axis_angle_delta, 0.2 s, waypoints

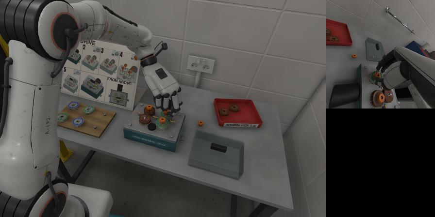R 533 -227 134, -4 -5 -100, -62 -78 6, 28, tips 21 41 176, 34 91 178, 9 91 178, -14 57 91, -31 56 81. Base. Camera -69 -294 699, 72 10 -68, 18 -98 4

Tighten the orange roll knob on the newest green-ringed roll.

position: -0.1 0.2 0.0; rotation: 0.00 0.00 1.00 25.7; gripper: 2.9; thumb: 0.0 0.0 0.0; index: 0.0 0.0 0.0; middle: 0.0 -0.1 0.0; ring: 0.0 0.0 0.2; little: 0.1 0.0 0.3
